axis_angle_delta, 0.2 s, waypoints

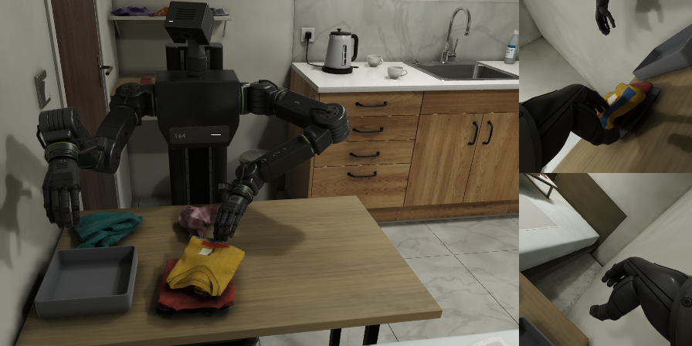R 738 -272 1023, 24 3 -97, 96 14 24, 44, tips 13 11 105, 18 68 105, 3 68 105, -10 69 102, -23 70 91. L 545 34 831, 47 -25 -85, -75 40 -53, 41, tips 13 -16 105, 17 -68 106, 3 -70 105, -11 -74 102, -23 -74 92. Base. Camera 1565 -55 1489, -89 16 -42, 17 99 2

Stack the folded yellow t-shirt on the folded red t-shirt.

right position: 0.0 -0.1 0.0; rotation: 0.05 0.83 -0.56 0.2; gripper: 4.3; thumb: 0.0 0.0 0.0; index: 0.0 0.0 0.0; middle: 0.0 0.0 0.0; ring: 0.0 0.0 0.0; little: 0.0 0.0 0.0
left position: -0.5 1.6 0.1; rotation: 0.00 0.01 -1.00 6.0; gripper: 5.6; thumb: 0.0 1.1 0.0; index: 0.1 -0.5 0.0; middle: 0.0 -0.4 0.0; ring: 0.0 0.0 0.0; little: 0.0 0.1 0.0
base: 0.0 0.0 0.0
